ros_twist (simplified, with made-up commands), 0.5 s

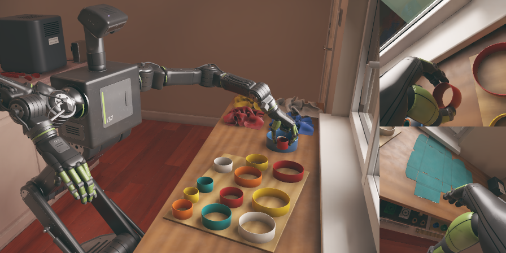R 300 -411 236, 0 0 -100, 100 0 0, 96, tips 15 -12 123, 21 106 124, 4 106 125, -13 107 122, -28 104 102. L 589 409 99, 0 -1 -100, -93 -36 0, 39, tips 15 -20 124, 24 -73 125, 6 -74 125, -10 -42 56, -22 -42 51. Base. Camera 949 -957 728, -46 80 -38, 87 50 -1

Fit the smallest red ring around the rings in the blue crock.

right_twist: {linear: {x: -0.001, y: 0.001, z: 0.000}, angular: {x: 0.00, y: 0.00, z: 0.00}}
right_gripper: {position: 0.096}
right_thumb: {thumb_x: 0.000, thumb_y: 0.000, thumb_z: 0.000}
right_index: {index_x: 0.000, index_y: 0.000, index_z: 0.000}
right_middle: {middle_x: 0.000, middle_y: 0.000, middle_z: 0.000}
right_ring: {ring_x: 0.000, ring_y: 0.000, ring_z: 0.000}
right_little: {little_x: 0.000, little_y: 0.000, little_z: 0.000}
left_twist: {linear: {x: -0.066, y: 0.224, z: -0.003}, angular: {x: -0.01, y: 0.00, z: 0.19}}
left_gripper: {position: 0.024}
left_thumb: {thumb_x: 0.000, thumb_y: 0.000, thumb_z: 0.000}
left_index: {index_x: 0.000, index_y: 0.000, index_z: 0.000}
left_middle: {middle_x: 0.000, middle_y: 0.000, middle_z: 0.000}
left_ring: {ring_x: 0.000, ring_y: 0.000, ring_z: 0.000}
left_little: {little_x: 0.000, little_y: 0.000, little_z: 0.000}
cmd_vel: {linear: {x: 0.000, y: 0.000}, angular: {z: 0.000}}
